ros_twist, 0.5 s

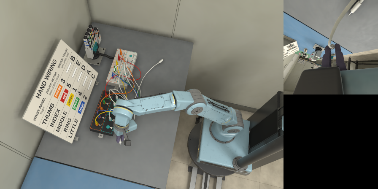R 629 299 138, 5 43 -90, -70 -63 -34, 10. Base. Camera 468 594 1296, 9 -43 -90, -97 -23 1

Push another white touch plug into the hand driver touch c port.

twist: {linear: {x: 0.028, y: -0.132, z: 0.046}, angular: {x: -0.48, y: -0.65, z: 0.57}}
gripper: {position: 0.000}
cmd_vel: {linear: {x: 0.000, y: 0.000}, angular: {z: 0.000}}
